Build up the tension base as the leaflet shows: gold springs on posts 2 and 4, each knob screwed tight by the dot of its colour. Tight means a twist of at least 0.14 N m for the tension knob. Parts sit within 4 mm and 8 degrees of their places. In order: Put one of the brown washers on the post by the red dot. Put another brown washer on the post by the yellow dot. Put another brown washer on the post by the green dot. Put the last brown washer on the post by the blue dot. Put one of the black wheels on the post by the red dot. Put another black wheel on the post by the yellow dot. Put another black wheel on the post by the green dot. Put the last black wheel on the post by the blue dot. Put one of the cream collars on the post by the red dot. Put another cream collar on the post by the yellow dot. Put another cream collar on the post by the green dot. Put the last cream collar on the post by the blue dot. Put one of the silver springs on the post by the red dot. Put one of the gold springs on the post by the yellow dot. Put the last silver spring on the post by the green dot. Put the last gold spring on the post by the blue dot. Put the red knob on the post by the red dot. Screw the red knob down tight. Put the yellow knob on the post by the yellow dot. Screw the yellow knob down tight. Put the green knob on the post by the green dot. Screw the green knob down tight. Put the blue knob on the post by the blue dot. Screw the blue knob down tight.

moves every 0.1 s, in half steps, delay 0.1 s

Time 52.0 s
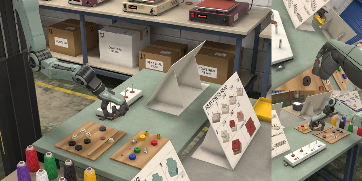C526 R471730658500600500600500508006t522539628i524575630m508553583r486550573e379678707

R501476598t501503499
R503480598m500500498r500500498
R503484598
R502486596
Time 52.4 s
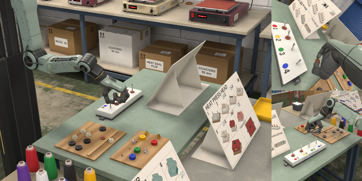C526 R472725679500600499600500508006t523539629i524575630m508553581r486550572e371679717

R503490594
R503494585
R502500571
R502504553
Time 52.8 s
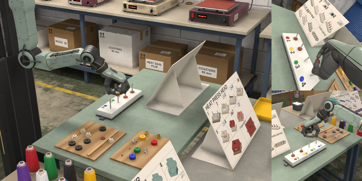C526 R472723699500600499600500508006t523539629i524575630m508553581r486550571e364679721

R500510536
R501510521
R501506507
R499504502
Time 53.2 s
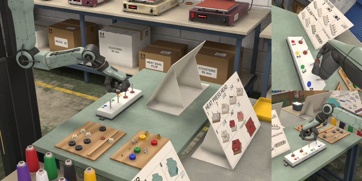C526 R472725706500600500600500508006t523539629i524575630m508553581r486550571e361679721

R500502500
hold
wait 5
R497504501
R496506503
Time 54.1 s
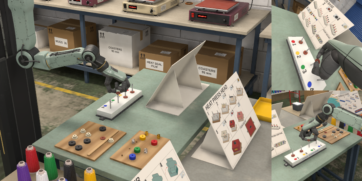C526 R473725706500600500600500508006t523539629i524575630m508553581r486550571e361679721

R496504503
hold
R500508500
R500514500
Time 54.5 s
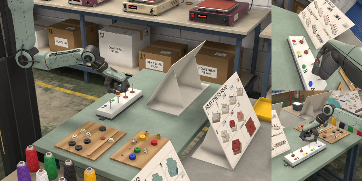C526 R472726706500600500600500508006t523539629i524575630m508553581r486550571e360679722

R500510500
R500504500
hold
hold
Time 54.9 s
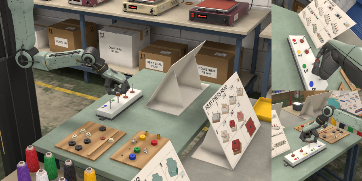C526 R472728706500600500600500508006t523539629i524575630m508553581r486550571e360679722

R500514500
R500530500t500502499i500498500
R500540500t500501499i500499500m500500501r500500501
R500542500m500500502r500500502
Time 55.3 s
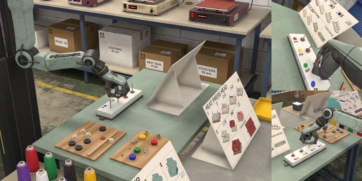C526 R472733706500600500600500508006t523539628i524575631m508553581r486550571e360679722

R498534499
R496526503t500501500m500500504r500499502
R501512503i500498499r500499502
Rm500500502
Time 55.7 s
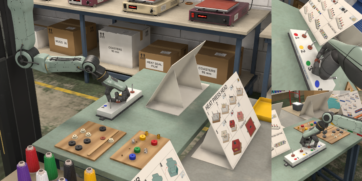C526 R472739706500600500600500508006t523539628i524575631m508552583r486549574e360679722

Rm500500502r500500501
Ri500499500r500500501
hold
Rt500501500i500499500m500501500
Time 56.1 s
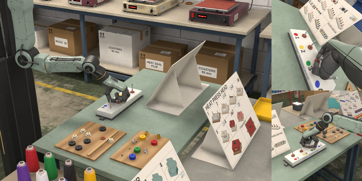C526 R472739706500600500600500508006t522539629i524575631m508552584r486549575e360679722

R499500502t500499500i500501500m500500499r500500499
hold
Rt500498500i500502500
Rt500498500
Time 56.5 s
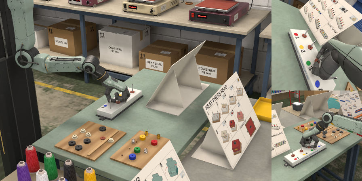C526 R472739706500600500600500508008t522537629i524576631m508552583r486549575e360679722

Rt500496500i499503500
Rt500494501i499505500m500500502r500500502
Rm500500503r500500503
Rt500497500m500499505r500500504
Rm500500506
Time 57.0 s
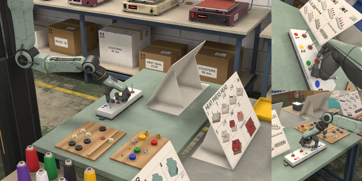C526 R472739706500600500600500508016t522532629i523581631m508552585r486549577e360679722

Rm500501506
R501496503m500502505r500500501
R499490502
R499480502
